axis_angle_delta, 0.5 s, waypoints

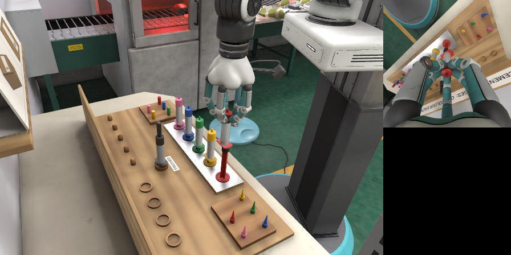R 422 310 231, 0 0 -100, 93 37 0, 17, tips 0 -16 146, 15 -5 145, 10 13 145, -10 14 145, -16 -6 146. Base. Camera 554 879 588, -7 -82 -56, -100 8 1

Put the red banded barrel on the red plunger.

position: -0.5 -0.2 -2.2; rotation: -0.15 0.89 -0.43 0.1; gripper: 0.2; thumb: 0.0 1.4 -0.9; index: -2.0 0.6 -1.3; middle: -1.3 -1.7 -1.3; ring: 1.2 -1.9 -1.4; little: 2.0 0.5 -1.3
base: 0.0 0.0 0.0
